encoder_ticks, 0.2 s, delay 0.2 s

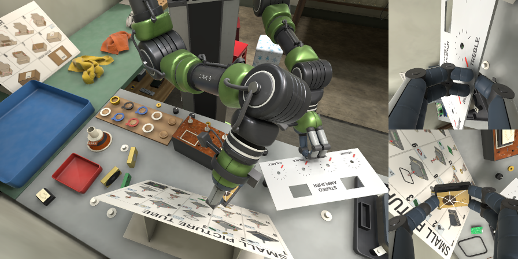R joints -29 15 99 -41 -102 -114, 536 -64 270, 0 0 -100, -64 77 0, 41, tips 0 -29 145, 12 29 146, -12 29 146. L joints -1 -26 114 0 -62 1, 474 205 186, 92 0 -40, -40 0 -92, 0, tips 0 21 147, 12 14 118, -12 15 118. Torso joints 755. Base. Camera 679 -141 703, -58 5 -81, 14 99 -4
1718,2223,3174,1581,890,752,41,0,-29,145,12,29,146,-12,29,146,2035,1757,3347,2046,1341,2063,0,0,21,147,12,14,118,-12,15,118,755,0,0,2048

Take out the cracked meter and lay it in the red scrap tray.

1779,2144,3265,1570,858,785,26,0,-16,142,12,20,144,-12,17,143,2034,1756,3348,2046,1344,2064,0,0,5,142,12,18,115,-12,17,116,755,0,0,2048
